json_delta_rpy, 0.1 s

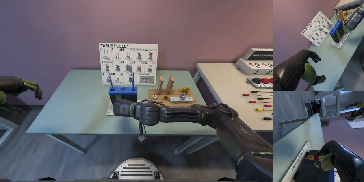R 387 71 121, 66 5 -75, -1 100 5, 5, tips 14 34 124, 15 62 125, 6 45 63, -10 43 56, -22 42 51. L 311 395 278, 0 0 -100, -90 43 0, 53, tips 15 -13 125, 24 -80 125, 6 -81 125, -10 -40 66, -21 -40 59. Base. Head 0 49. Camera 99 2 583, 66 0 -75, 0 -100 0

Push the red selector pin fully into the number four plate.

{"right": {"position": {"x": 4.1, "y": 0.9, "z": 0.2}, "grip": 0.00, "thumb": {"thumb_x": 0.2, "thumb_y": 1.9, "thumb_z": -0.9}, "index": {"index_x": 0.9, "index_y": -2.0, "index_z": -0.8}}}
